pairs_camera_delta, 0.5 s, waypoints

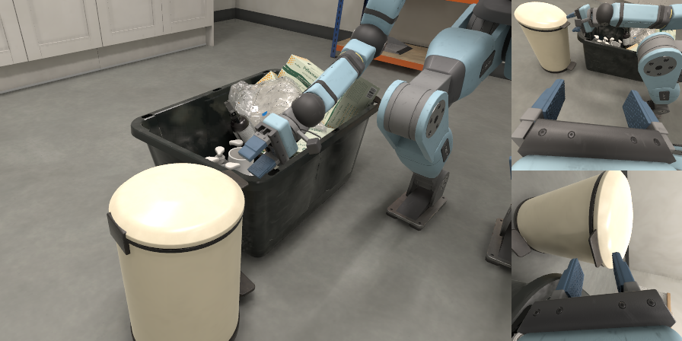R -7 -17 832, -71 67 -24, -32 -60 -73, 48. L 439 -26 649, -76 2 65, 58 -43 69, 94. Camera 805, 5 -85 -53

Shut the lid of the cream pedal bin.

R: position x=+64 y=-66 z=-18 rotation rx=+5.2 ry=+2.8 rz=-6.3 grip=+44 | L: position x=+0 y=+0 z=+0
